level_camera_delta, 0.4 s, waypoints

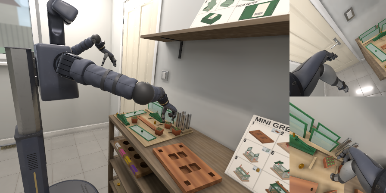R 193 401 920, 0 100 0, 91 0 41, 36, tips 15 12 125, 15 82 125, 6 44 74, -10 40 66, -22 39 60. L -297 96 1269, 0 100 0, -79 0 -61, 96, tips 15 12 123, 21 -106 124, 4 -106 125, -13 -107 122, -28 -104 102. Base. Camera 484, 2 26 96, 100 -8 0

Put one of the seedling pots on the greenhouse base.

R504500511500557499501t500500500i500501500m500500500r500500501l500500500 L500500500 B500500500
